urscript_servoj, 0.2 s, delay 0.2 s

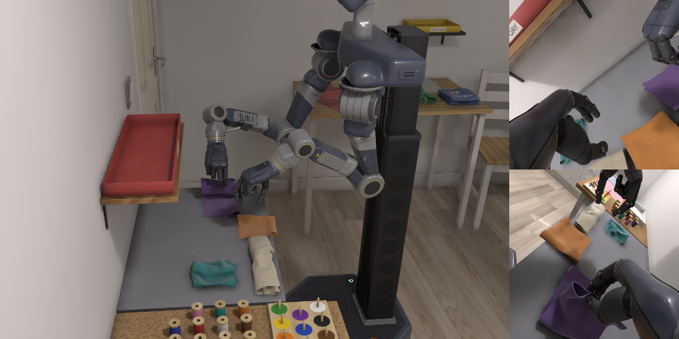R joints -1 34 -18 78 44 -96 -64, 473 -8 88, 0 -3 -100, -2 100 -3, 0, tips 16 44 121, 23 57 124, 6 55 124, -10 43 56, -22 41 51. L joints 55 -16 -44 133 1 -76 -17, 395 209 142, 17 0 -99, -99 0 -17, 40, tips 15 -20 125, 24 -75 126, 6 -75 126, -10 -40 66, -22 -39 60. Torso joints 580. Base. Camera 515 1616 942, -8 -89 -44, -100 9 0
servoj([-0.0249, 0.5872, -0.3114, 1.3547, 0.7619, -1.6689, -1.1112]) # right
rq_move(255) # right
set_thumb([0.016, 0.044, 0.121]) # right
set_index([0.023, 0.057, 0.124]) # right
set_middle([0.006, 0.055, 0.124]) # right
set_ring([-0.010, 0.043, 0.056]) # right
set_little([-0.022, 0.041, 0.051]) # right
servoj([0.9628, -0.2751, -0.7694, 2.3256, 0.0207, -1.3283, -0.2912]) # left
rq_move(149) # left
set_thumb([0.015, -0.020, 0.125]) # left
set_index([0.024, -0.075, 0.126]) # left
set_middle([0.006, -0.075, 0.126]) # left
set_ring([-0.010, -0.040, 0.066]) # left
set_little([-0.022, -0.039, 0.060]) # left
set_torso([0.580])
set_base([0.000, 0.000, 0.0000])

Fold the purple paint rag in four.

servoj([-0.0833, 0.5975, -0.3476, 1.3157, 0.7019, -1.6142, -1.0580]) # right
set_thumb([0.017, 0.056, 0.116]) # right
set_index([0.022, 0.049, 0.121]) # right
set_middle([0.006, 0.048, 0.121]) # right
set_little([-0.021, 0.041, 0.051]) # right
rq_move(148) # left
set_thumb([0.015, -0.019, 0.125]) # left
set_little([-0.021, -0.039, 0.059]) # left
set_base([0.000, 0.000, -0.0003])
